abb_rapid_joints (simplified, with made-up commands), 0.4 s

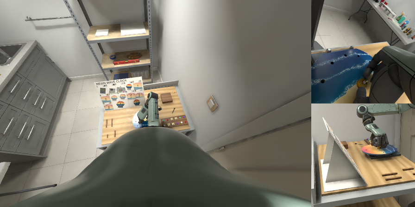R joints 0 19 68 29 -110 -126, 492 81 59, 1 1 -100, -65 76 0, 16, tips 23 32 129, 23 81 130, 8 53 89, -13 49 80. Torso joints 822. Base. Camera 99 -3 968, 53 -2 -85, -4 -100 0
MoveAbsJ [0.1,18.8,68.1,29.4,-110.1,-126.3], v10, fine, tool0;
g_MoveTo 15.6;
Set_thumb [22.5,32.1,128.5];
Set_index [23.2,80.9,130.3];
Set_middle [8.0,52.8,89.1];
Set_ring [-13.3,48.8,79.7];
Set_torso [822.3];
Set_base [0.0,0.0,0.0];

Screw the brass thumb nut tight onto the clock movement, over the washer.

MoveAbsJ [-1.0,20.1,66.0,27.5,-111.5,-129.6], v30, fine, tool0;
Set_thumb [22.6,32.0,129.2];
Set_middle [8.0,52.9,88.5];
Set_ring [-13.4,48.8,79.8];
